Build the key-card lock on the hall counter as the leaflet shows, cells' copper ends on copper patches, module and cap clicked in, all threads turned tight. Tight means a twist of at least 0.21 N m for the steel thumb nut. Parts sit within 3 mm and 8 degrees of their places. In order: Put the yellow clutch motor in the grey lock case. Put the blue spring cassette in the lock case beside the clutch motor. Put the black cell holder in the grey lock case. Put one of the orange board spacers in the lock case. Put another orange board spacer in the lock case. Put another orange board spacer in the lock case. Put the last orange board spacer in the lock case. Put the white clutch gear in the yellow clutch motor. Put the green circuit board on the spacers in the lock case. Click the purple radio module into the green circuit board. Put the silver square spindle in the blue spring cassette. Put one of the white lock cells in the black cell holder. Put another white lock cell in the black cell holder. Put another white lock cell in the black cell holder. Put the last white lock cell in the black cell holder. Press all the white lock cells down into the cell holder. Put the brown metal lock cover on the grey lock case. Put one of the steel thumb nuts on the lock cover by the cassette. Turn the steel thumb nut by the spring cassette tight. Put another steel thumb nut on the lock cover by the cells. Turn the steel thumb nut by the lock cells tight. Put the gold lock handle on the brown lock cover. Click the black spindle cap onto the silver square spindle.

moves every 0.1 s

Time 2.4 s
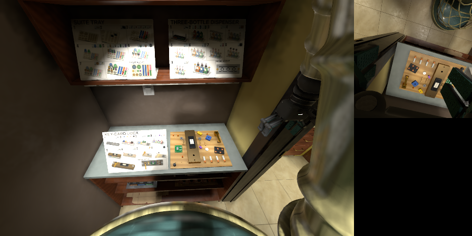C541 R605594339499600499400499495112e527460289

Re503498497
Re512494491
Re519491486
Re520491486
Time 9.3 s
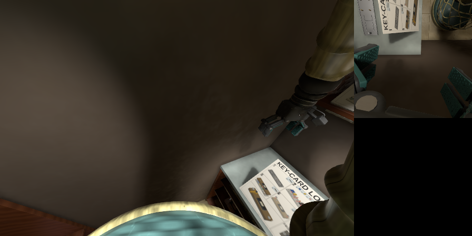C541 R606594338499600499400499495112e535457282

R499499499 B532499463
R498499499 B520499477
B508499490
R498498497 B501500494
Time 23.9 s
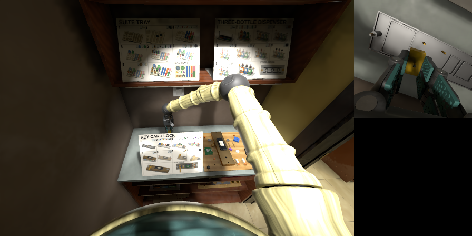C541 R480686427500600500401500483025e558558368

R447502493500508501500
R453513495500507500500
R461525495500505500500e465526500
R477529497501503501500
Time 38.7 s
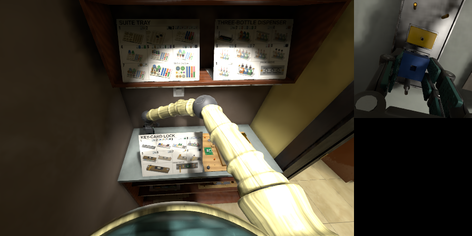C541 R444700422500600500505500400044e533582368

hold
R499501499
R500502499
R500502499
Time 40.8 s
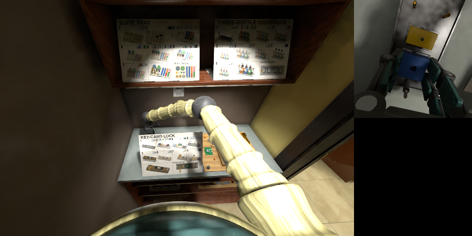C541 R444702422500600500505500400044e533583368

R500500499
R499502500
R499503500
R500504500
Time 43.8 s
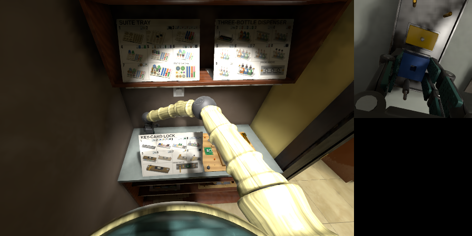C541 R444703422499600500505500400044e532584368

R500502500501500500500
R500503500
R500504500
hold
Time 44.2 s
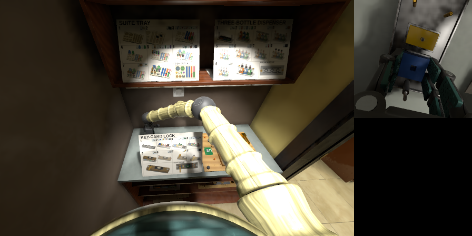C541 R444703422500600500505500400044e532584368

R500505500500500500500
R500504500499500500500
hold
R501503500499500500500
hold
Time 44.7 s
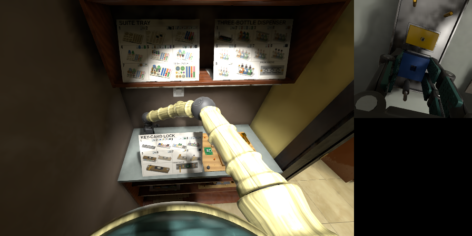C541 R444703422500600499505499400044e532584368

R500500500500500500500
hold
hold
hold
hold
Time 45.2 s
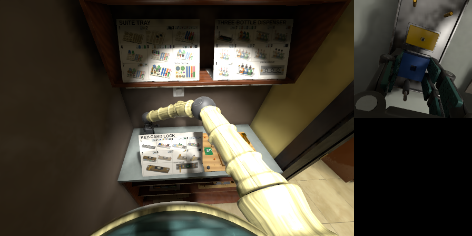C541 R444703422500600500505500400044e532584368

R500500500500500500510
R500500500500500500505
hold
hold
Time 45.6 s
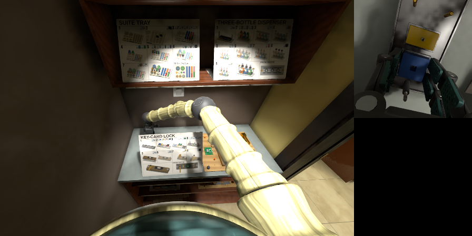C541 R444703422500600499505499400049e532584368

hold
hold
R500487500
R503473500
R516463500e522471504
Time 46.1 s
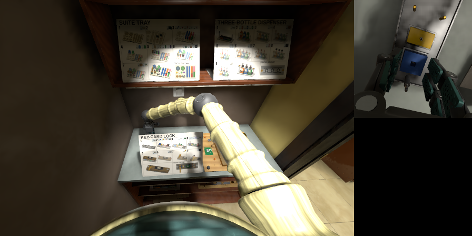C541 R445696422500600500505500400049e534579368

R530463500500500500540e535468504
R546474502e543473504
R556488502e549480502
R560497502e551486500
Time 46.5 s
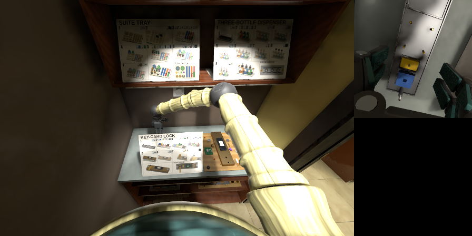C541 R466686423499600500505500400089e551567369

R559497502e549488498
R560499501e549491496
R560498502e548491494
R559497502e545492493
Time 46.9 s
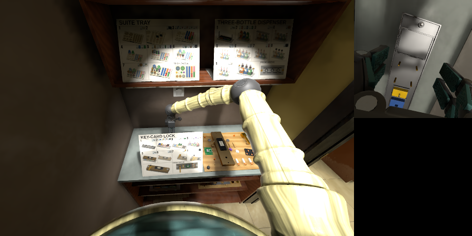C541 R492685424499600500505500400089e573562368

R559498502e544492491
R559498502e545494489
R559498502e543495488
R559499500499502499500e542495486
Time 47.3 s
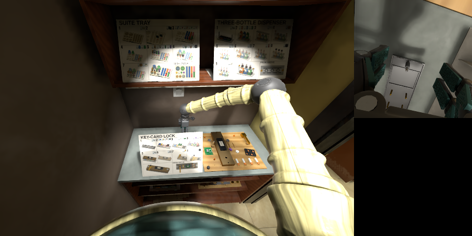C541 R518685425499600500505500400089e593559363

R559498499499504499500e542495484
R559497496500507500500e542493482
R559497493500511500500e542493480
R558497489500516500500e540492479
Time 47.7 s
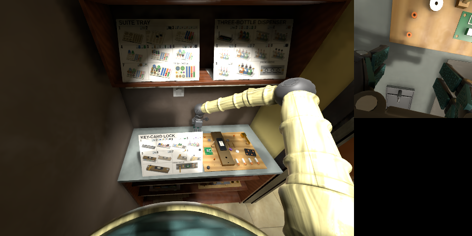C541 R544684423499600500491500400089e612556355

R557497486500520499500e539491477
R557498483500524499500e538490475
R556498481500526500500e537492474
R555498480499526500500e536492472
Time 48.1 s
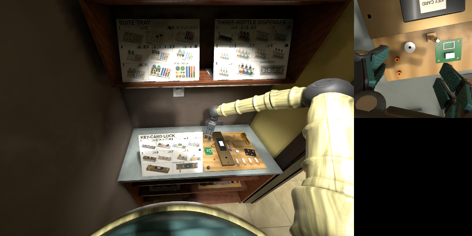C541 R569683415499600500456500410089e630552344

R555497481499526500500e535493471
R555497481500526499500e533493470
R556498481500527499500e533495468
R555498480499527500500e532498467
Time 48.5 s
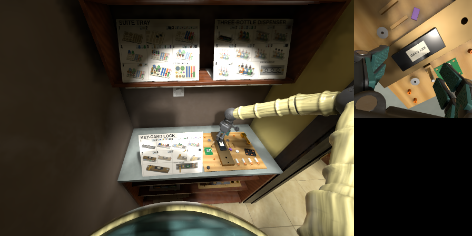C541 R594682407500600501424500435089e645550330

R556497480499526500500e531499466
R556497481499526499500e530501465
R555497481500526499500e528502465
R556498480500527499500e527503463
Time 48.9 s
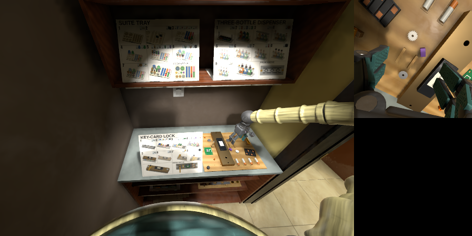C541 R619681398500600500404500470089e659550314

R556498480500527499500e525504463
R555500481499526500500e522507466
R553506482499525500500e519510470
R541522486500519499500e511514485
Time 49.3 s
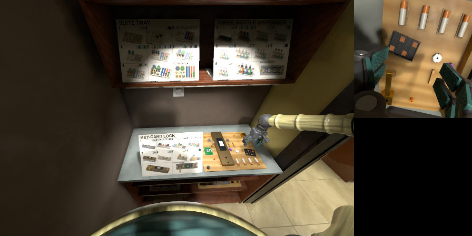C541 R642683391499600500400499509089e669553298

R526536491500513499500e502515502
R512537496e496512512
R502527500500502499500e495510513
R498513500
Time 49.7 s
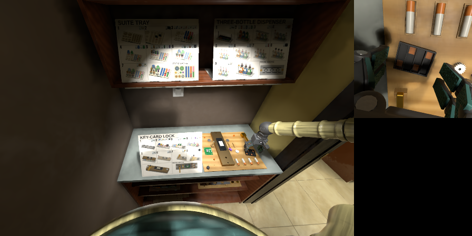C541 R646698388500600499402500518089e668559301

hold
hold
hold
hold
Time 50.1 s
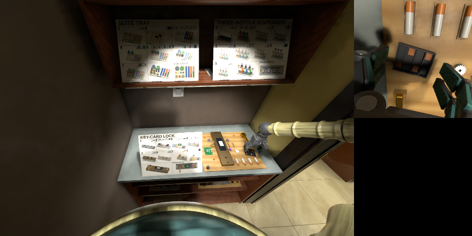C541 R647697389500600500402500517089e668559302

hold
R500500500
hold
R499500500
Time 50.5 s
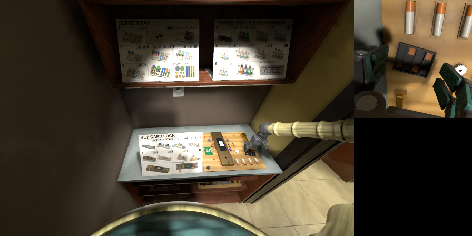C541 R647698389500600500402500517089e668560302

hold
hold
R498498499
R498503499
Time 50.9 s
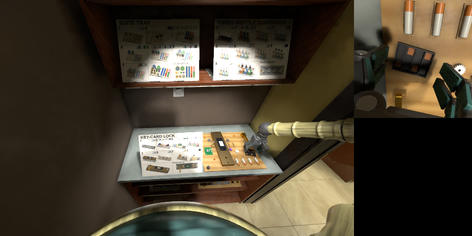C541 R647698389500600500402500517089e669560302

R499510499
R499515499
R499515499
R499510500
